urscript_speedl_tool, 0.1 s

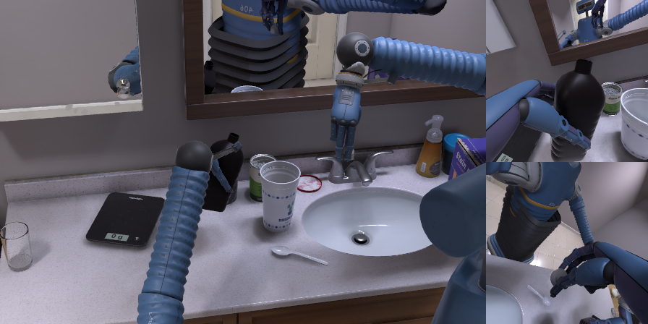R 261 912 1437, 0 100 1, -28 0 -96, 32, tips 15 18 145, 24 67 143, 5 64 142, -9 36 58. L -45 1050 1522, 40 85 35, 46 15 -88, 77, tips 14 5 145, 22 -87 142, 5 -88 142, -11 -89 138. Camera 1239, 1 55 83, 100 -2 0

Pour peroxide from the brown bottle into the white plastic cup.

speedl(in_tool([0.000, 0.000, 0.000, 0.00, 0.00, 0.00]), a=5) # right
rq_move(216) # right
set_thumb([0.000, 0.000, 0.000]) # right
set_index([0.000, 0.000, 0.000]) # right
set_middle([0.000, 0.000, 0.000]) # right
set_ring([0.000, 0.000, 0.000]) # right
speedl(in_tool([0.049, 0.010, -0.026, -0.24, -0.58, 0.23]), a=5) # left
rq_move(119) # left
set_thumb([0.002, 0.013, 0.000]) # left
set_index([0.000, 0.000, 0.000]) # left
set_middle([0.000, 0.000, 0.000]) # left
set_ring([0.000, 0.000, 0.000]) # left
